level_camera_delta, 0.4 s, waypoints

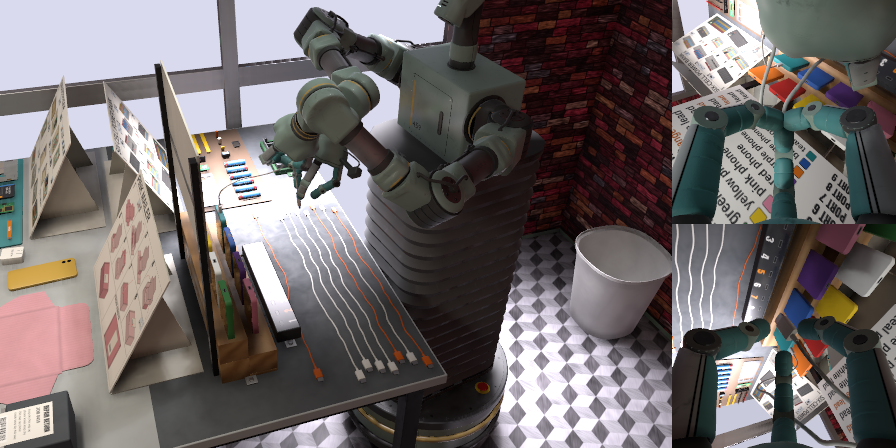R -43 812 1239, -42 90 -6, -89 -43 -16, 30, tips 0 -23 146, 19 11 146, -20 11 146. L -95 715 1205, -37 77 53, 82 54 -21, 0, tips 0 7 133, 7 -4 133, -7 -4 133. Base. Camera 1116, 2 59 81, 100 -3 0

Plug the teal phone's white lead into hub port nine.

R485502497499500507499t500500500i500500500m500500500 L500500500t500491493i489507491m512506491 B500500500
